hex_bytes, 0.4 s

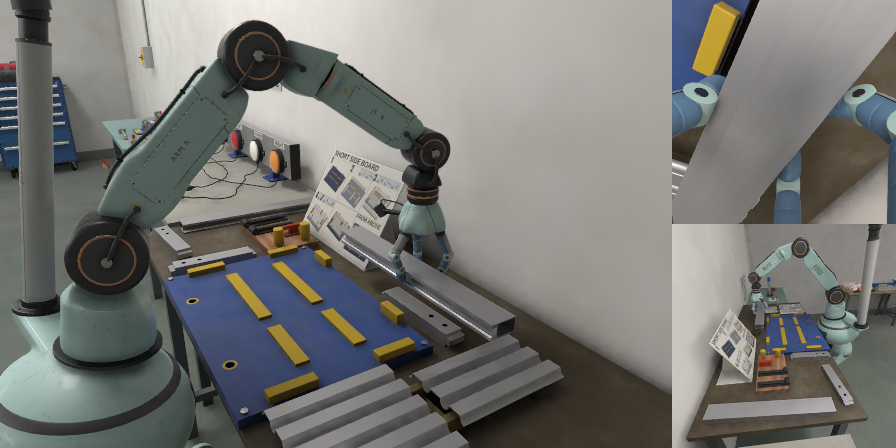R 164 461 912, 1 100 1, 87 -2 49, 56, tips 0 -45 146, 26 18 145, -25 19 145. Base. Camera 1347, -1 37 93, 100 1 0

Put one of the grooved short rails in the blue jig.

C5354F8AE80983E807B7A800800800800800800800800800800800800
